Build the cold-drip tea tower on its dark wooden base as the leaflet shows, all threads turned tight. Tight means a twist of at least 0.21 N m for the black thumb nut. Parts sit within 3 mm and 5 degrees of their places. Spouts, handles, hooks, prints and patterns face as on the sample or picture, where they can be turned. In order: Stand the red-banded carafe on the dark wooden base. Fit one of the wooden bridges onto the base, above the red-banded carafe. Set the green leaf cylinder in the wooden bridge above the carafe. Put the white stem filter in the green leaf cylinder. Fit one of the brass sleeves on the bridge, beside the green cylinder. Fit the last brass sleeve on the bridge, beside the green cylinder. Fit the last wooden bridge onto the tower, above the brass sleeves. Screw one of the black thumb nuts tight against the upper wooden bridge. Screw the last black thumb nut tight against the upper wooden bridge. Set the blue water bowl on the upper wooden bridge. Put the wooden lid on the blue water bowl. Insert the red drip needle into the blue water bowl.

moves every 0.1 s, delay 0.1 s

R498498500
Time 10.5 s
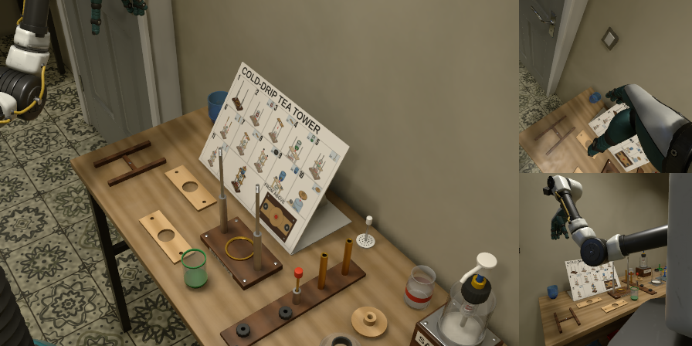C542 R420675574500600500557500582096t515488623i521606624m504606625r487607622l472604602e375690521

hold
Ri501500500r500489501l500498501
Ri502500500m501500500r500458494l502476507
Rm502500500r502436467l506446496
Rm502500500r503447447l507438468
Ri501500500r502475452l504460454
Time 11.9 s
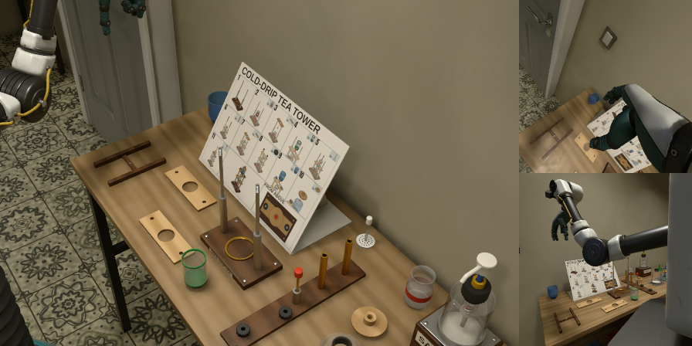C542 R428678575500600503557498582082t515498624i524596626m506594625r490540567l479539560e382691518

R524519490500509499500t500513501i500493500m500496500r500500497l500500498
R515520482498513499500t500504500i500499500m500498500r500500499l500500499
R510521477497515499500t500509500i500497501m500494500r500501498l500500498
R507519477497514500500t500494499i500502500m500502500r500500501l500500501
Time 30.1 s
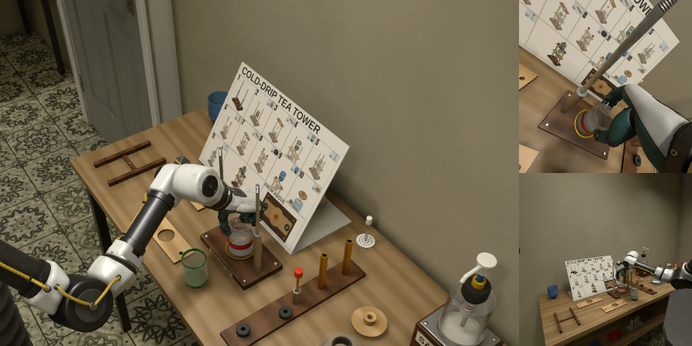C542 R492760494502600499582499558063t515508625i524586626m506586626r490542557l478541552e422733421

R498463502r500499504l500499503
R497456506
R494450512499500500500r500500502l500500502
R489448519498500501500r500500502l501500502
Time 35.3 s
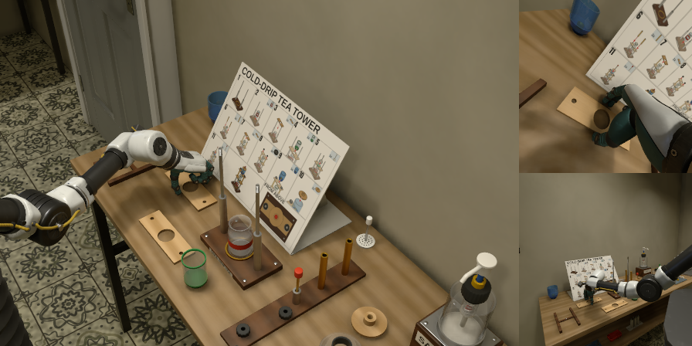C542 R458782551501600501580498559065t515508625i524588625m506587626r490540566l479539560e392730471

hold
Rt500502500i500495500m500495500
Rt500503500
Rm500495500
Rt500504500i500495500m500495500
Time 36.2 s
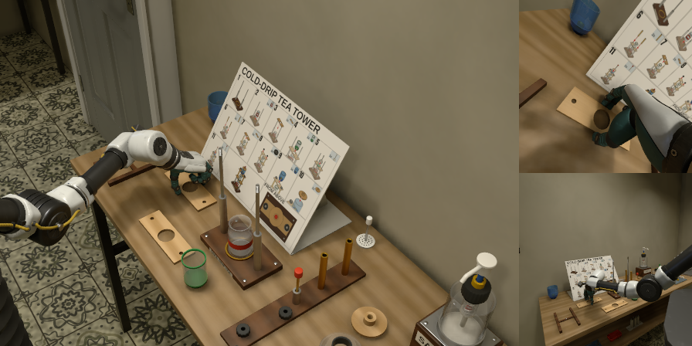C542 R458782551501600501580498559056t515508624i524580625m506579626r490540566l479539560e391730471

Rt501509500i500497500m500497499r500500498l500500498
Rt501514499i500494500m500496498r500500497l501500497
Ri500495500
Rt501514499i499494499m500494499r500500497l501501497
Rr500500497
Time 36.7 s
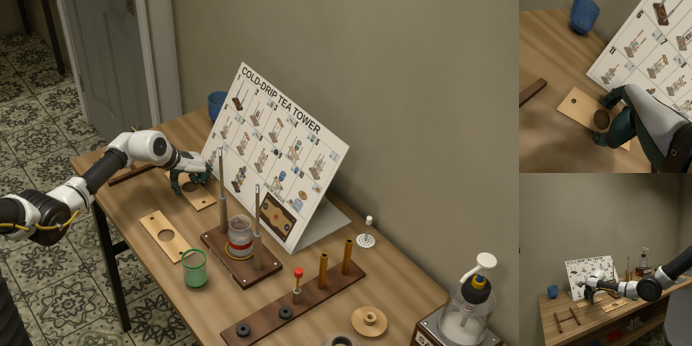C542 R458783551501600501581499559054t515510624i524579625m506579625r490540563l479539557e391730471

Rl500500498
Rr500500497l500500498
hold
Rr500501497l500501498
Rt501513500i500495500m500495499l500501498
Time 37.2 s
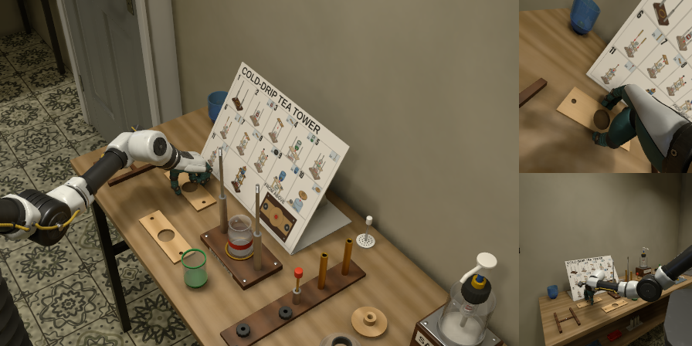C542 R458783551501600501580499559054t515510624i523578625m506578625r490541559l479540553e391730471

R498503498t501512500i500496500r500501498l500501498
R498502498t500511500m500496500r500501498
R498501499m500496499l500501499
R498499499t500510499r499501499
R498497499r499501500
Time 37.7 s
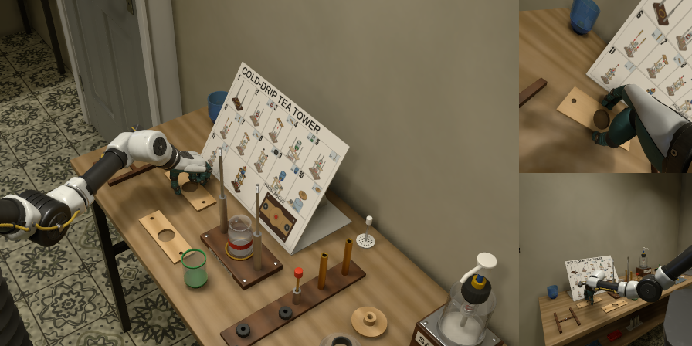C542 R458782551501600501581499559054t515510624i524579625m506579626r490542556l478541551e391730471

R499491499
R499482499
R500474499
R501468499t500509500
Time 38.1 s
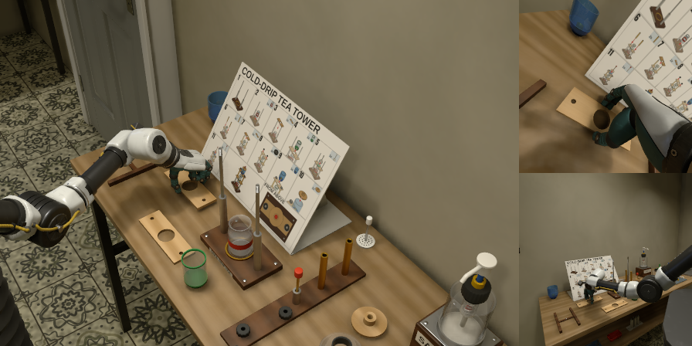C542 R458777550502600501581498559054t515510624i524579625m506579625r490542557l478542551e391731470

R506461496
R514453491l501500501
R521450486500500501500
R524449483501499501500
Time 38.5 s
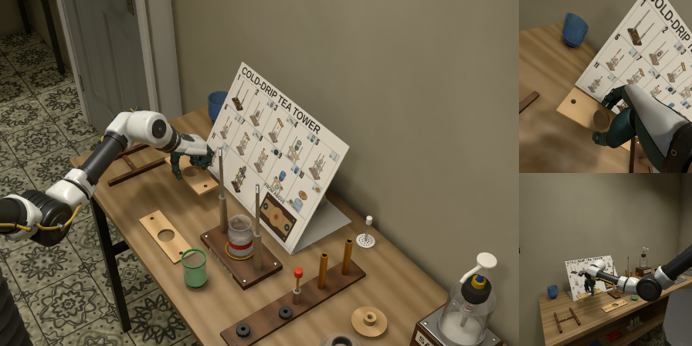C542 R463760547501600501581498559054t515510624i524579625m506579625r490542557l478542552e395729470

R525450481
R525451480
R525452480500499500500
R524452480501499500500
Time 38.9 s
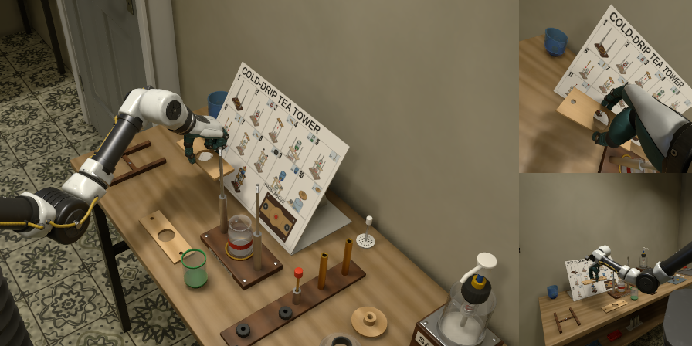C542 R473743541501600502580498560054t515510624i524579625m506579625r490542557l478542552e406725469

R524452478501499500500
R523453477
R523453474501500500500
R521454471
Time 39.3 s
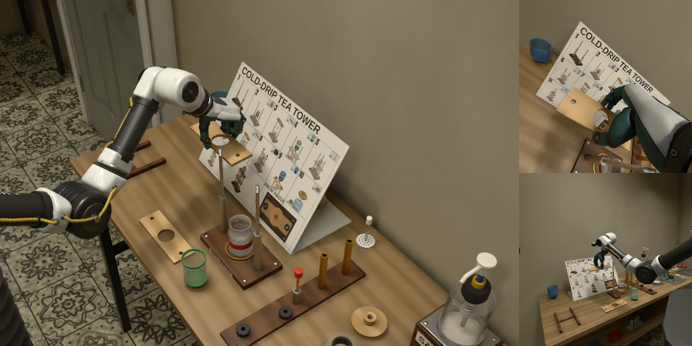C542 R484722530500600504579497561054t514510624i524579625m506579625r490543557l478542552e418717466

R519456466
R516460462500501500500
R513465458500501499500
R511471452499502499500
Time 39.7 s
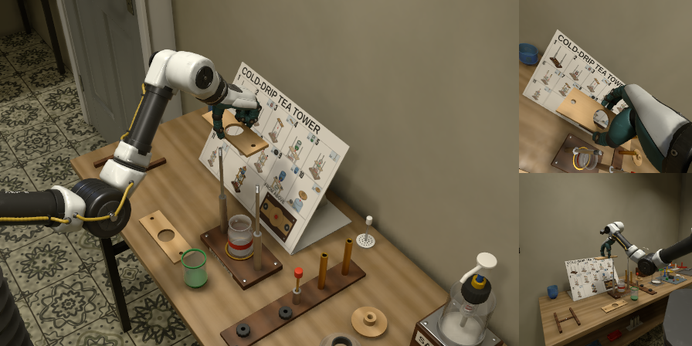C542 R491708518501600504580497560054t514510624i524579625m506579625r490543557l478542552e429712457

R509479449
R507484448498502500500
R505494455
R503506468498501500500
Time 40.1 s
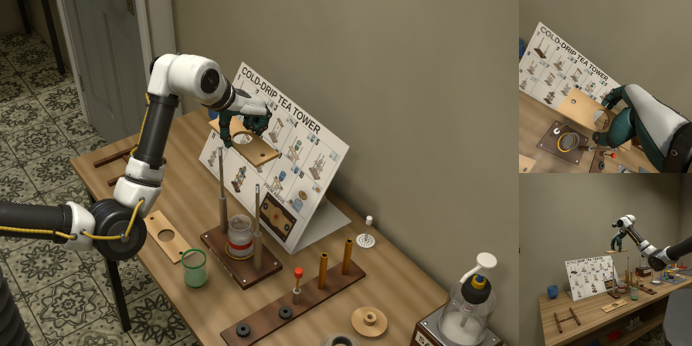C542 R496700497502600502581497558054t514510624i524579625m506579625r490543557l478542552e439709436

R501516481
R499521492t502509500m500496500
R498517498
hold
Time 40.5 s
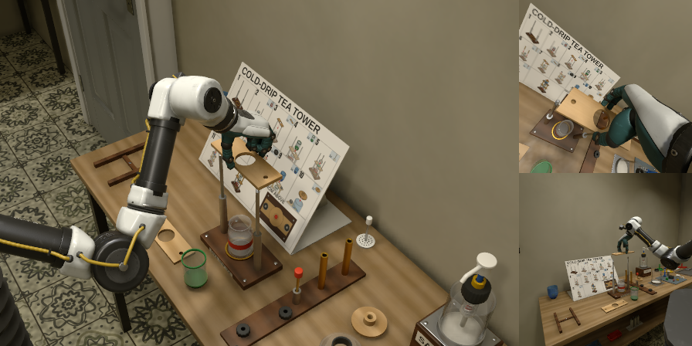C542 R496707490502600501581498558054t515510625i524579625m506579626r490543557l478542552e440711424

R499500500
hold
hold
Rt499509499
hold
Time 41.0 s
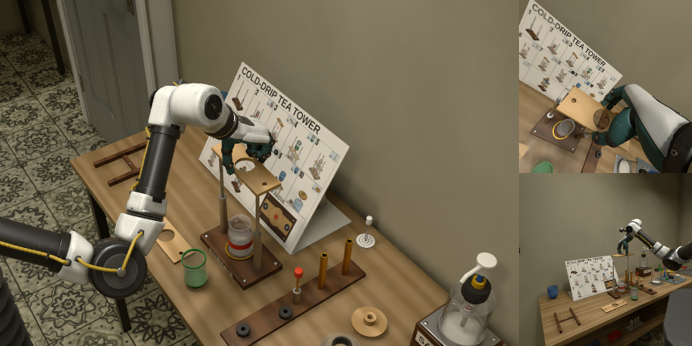C542 R496709490502600501581498558054t516510625i524579625m507579626r490543557l478542552e440711424

hold
R494499506
R490500511
R489502513499499500500
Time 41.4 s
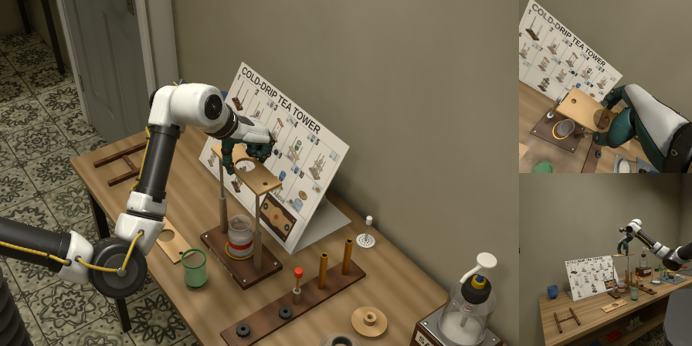C542 R495709491502600501581498558054t515510624i524579625m507579626r490543557l478542552e438713427

R491503511
R494505506
R497505502
R498504499
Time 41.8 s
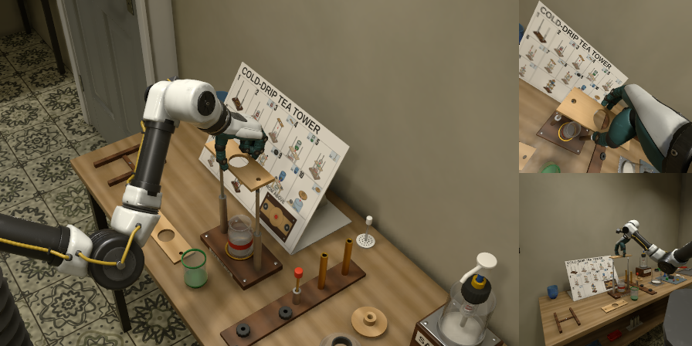C542 R493711495502600500581499559054t515510624i524579625m507579626r490543557l478542552e436716431

R498504499
R498502499
hold
R499498500
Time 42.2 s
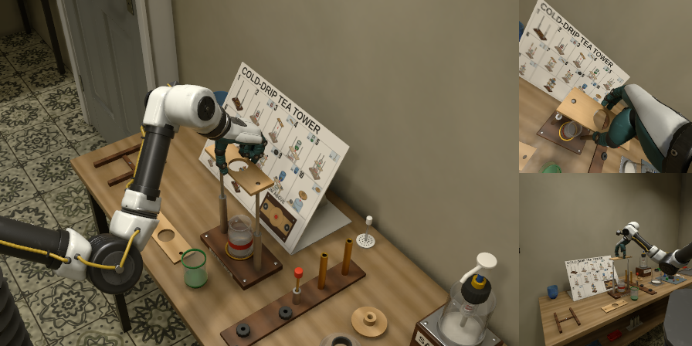C542 R493713495502600500581499559054t515510624i524579625m507579626r490542557l478542552e436716430

hold
R498499500
R498504500t502509500m499496499
R498509500
R499510500
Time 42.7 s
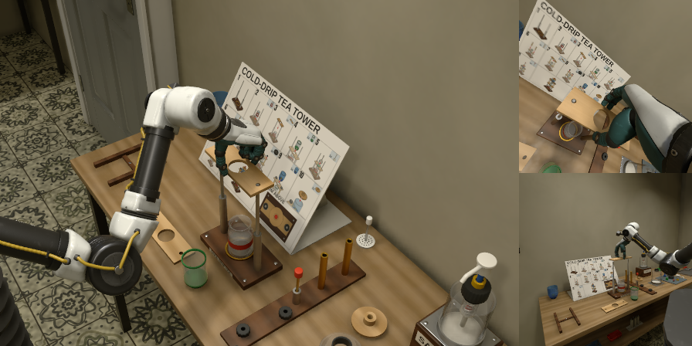C542 R493716495502600500581499559054t515510624i524579625m506579626r490542557l478542552e435717429

R499507500
hold
R498500500t500509499
hold
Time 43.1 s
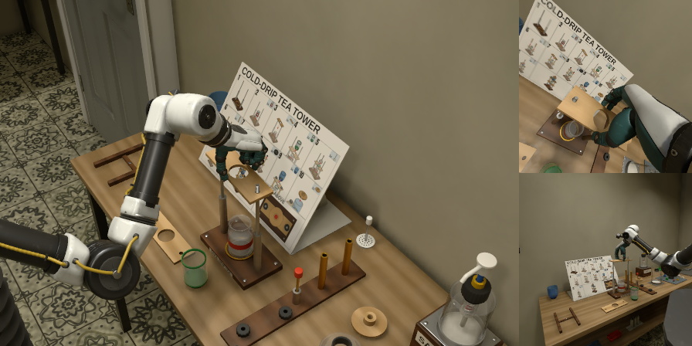C542 R493718495502600500581499559054t516510625i524579625m506578626r490543557l478542552e435718428

hold
R499498500
hold
Rt500509500i500498500m501497500
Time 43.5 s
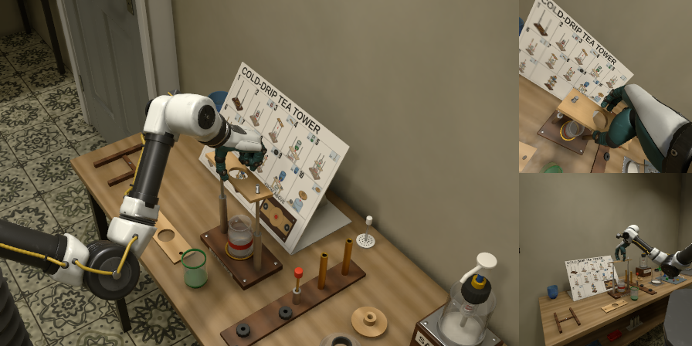C542 R492718495501600500581499559048t515512624i523574625m506575625r490543557l478542552e435718428

R499499501t500509500i500498500
Rm500497500
hold
R499499501
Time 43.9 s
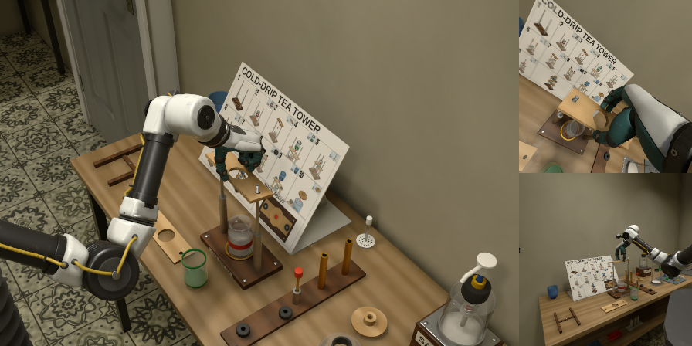C542 R492718495501600500581499559044t515513624i523573625m506572625r490543557l478542552e435718428

hold
hold
R500498501
hold
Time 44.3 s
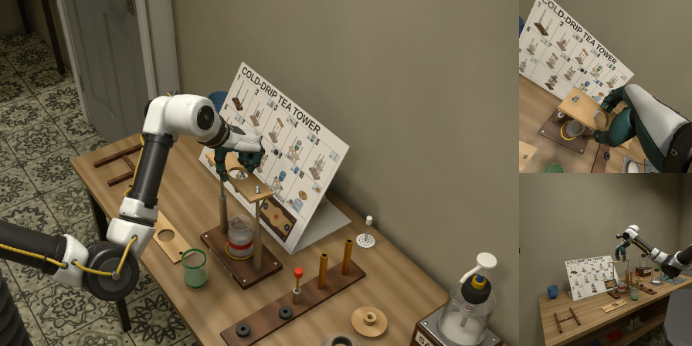C542 R492718495501600500581499559044t515513624i523573625m506572625r490543557l478542552e435718428

hold
hold
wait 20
Ri499504500m499503500
hold
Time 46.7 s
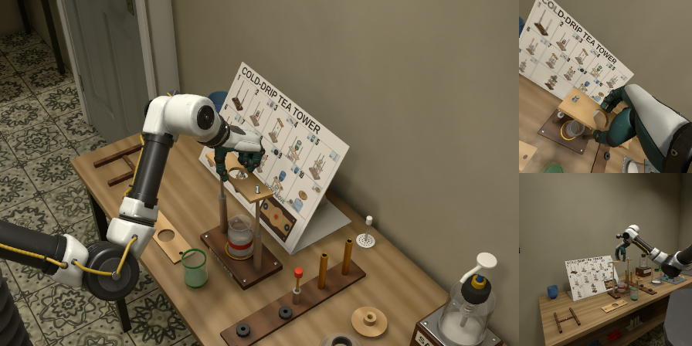C542 R492718495501600500581499559044t515513624i523573625m506572625r490543557l478542552e435718428

Rm499503500
Ri499504500m499504500
Ri499504500m499504501
Ri499504500
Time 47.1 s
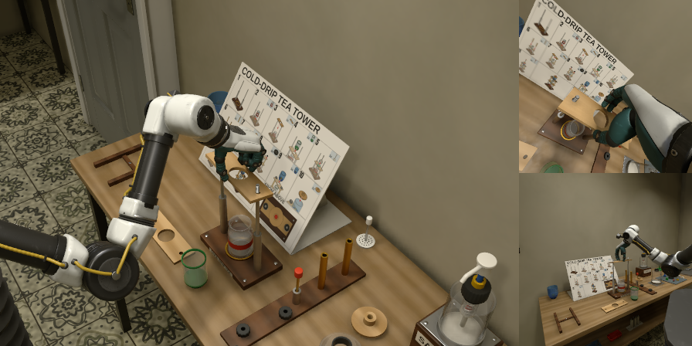C542 R492718495501600500581499559049t515513624i522578625m504576625r490543557l478542552e435718428

Ri499504500m500504500
Ri499504500m500503500
Ri500504500
Ri500504500m500503500
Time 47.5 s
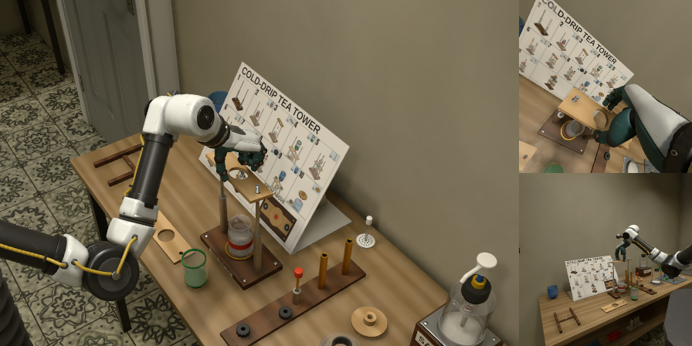C542 R492718495501600500581499559054t515513624i521583625m504581626r490543557l478542552e435718428

Ri500504500m500503500
Rm500503500
Ri500504500m500503500
Rm500504500
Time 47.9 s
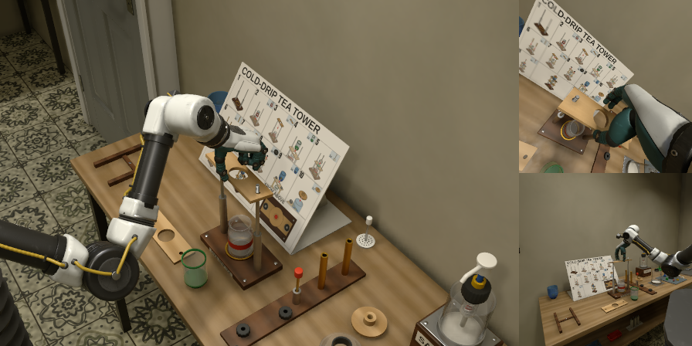C542 R492718495501600500581499559058t515513624i521587625m504584626r490543557l478542552e435718428

Ri500503500m500504500
Ri500502500m500504500
Ri500502500m500504500
Rm500504500
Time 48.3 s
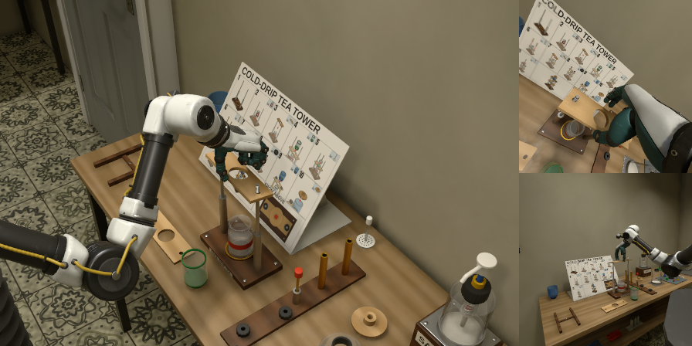C542 R492718495501600500581499559062t515513624i521591625m504589626r490543557l478542552e435718428

Ri500502500m500504500
Rm500504500
Rm500504500
Ri500501500
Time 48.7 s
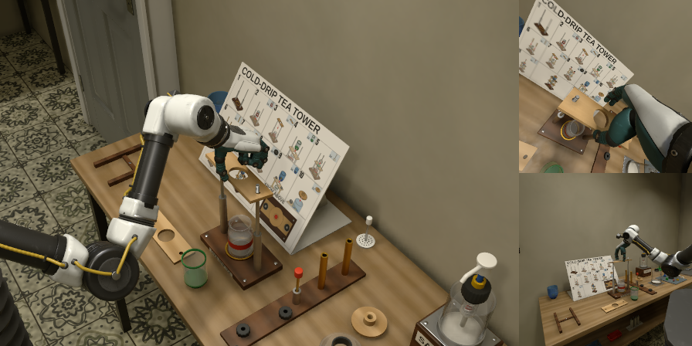C542 R492718495501600500581499559065t515513624i521592625m504594626r490543557l478542552e435718428

hold
Ri500501500
Ri500501500
R500498501500500500500
R500499501499500501500i500501500
R500500502498500503500m500501500
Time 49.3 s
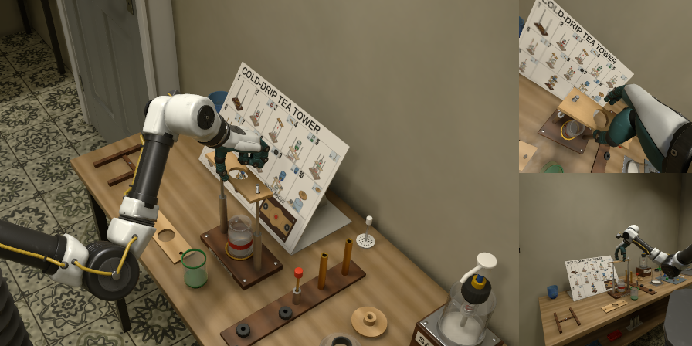C542 R492718495501600500581500559066t515513624i521594625m504595626r490543557l478542552e435718429

R501501502497500504500
R501501502496500505500
R501501502496500505500
R501501502497500505500
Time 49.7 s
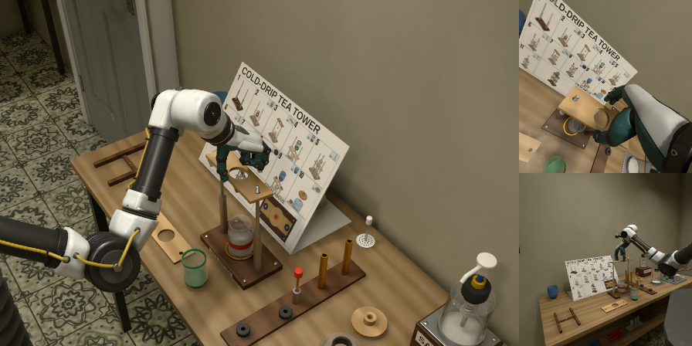C542 R492719495494600495581508558067t515513625i521594625m504596626r490543557l478542552e435717434

R501500501497500505500
R500500502497500504500
hold
hold
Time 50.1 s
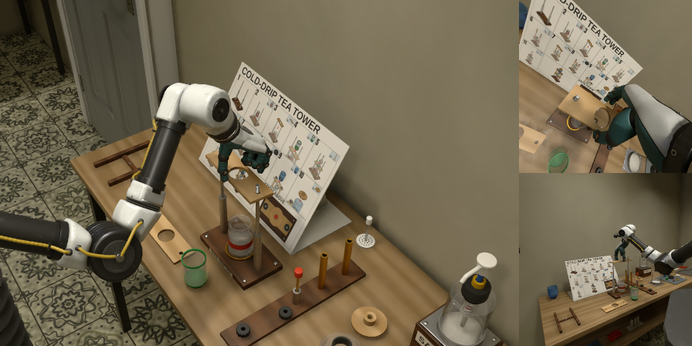C542 R492720495488599491580515558067t515513625i521594625m504596626r490543557l478542552e435716438

hold
Ri500496500m500496500
Ri501496500
Rm500496500
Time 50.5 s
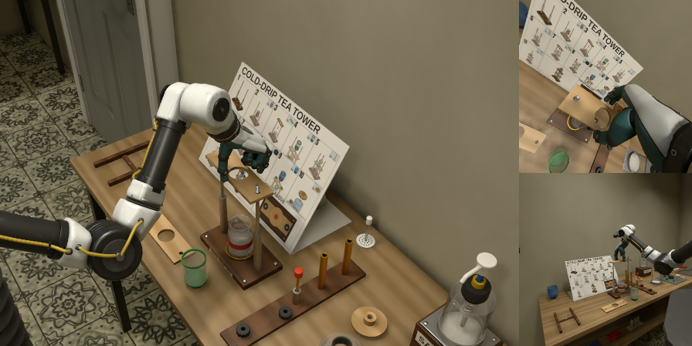C542 R492720495488599491580515558064t515513625i521591625m504593626r490543557l478542552e435716438

Ri501496500m500496500
Ri500496500m500496500
Ri500496500m500496500
Ri500496500m500496500
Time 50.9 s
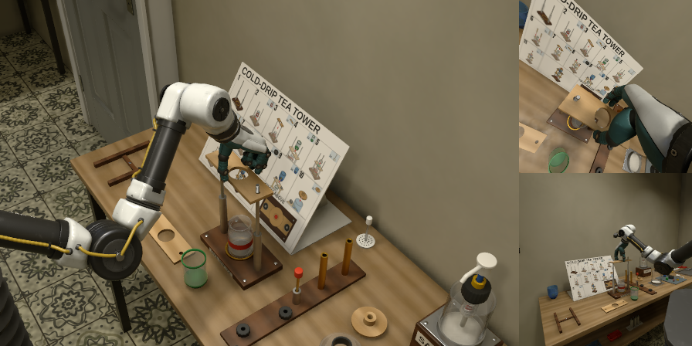C542 R492720495488599491580515558060t515513625i522587625m504589626r490543557l478542552e435716438

Ri500496500m500496500
Ri500496500m500496500
Ri499497500m500497500
Ri499497500m500497500
